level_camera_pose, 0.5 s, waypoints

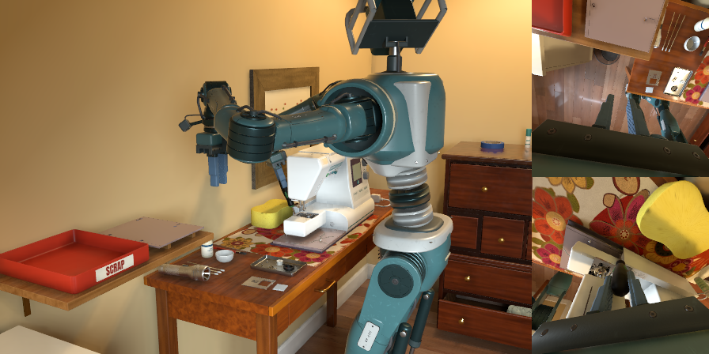R 56 436 1909, 33 94 0, -21 8 98, 25. L -120 284 1293, 0 100 0, 51 0 86, 23. Base. Camera 1382, 0 21 98, 100 2 0
R514609727533594500479508598025 L470571573500600500551500586023 B500500500

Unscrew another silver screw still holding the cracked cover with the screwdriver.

R514609728532595498424527559000
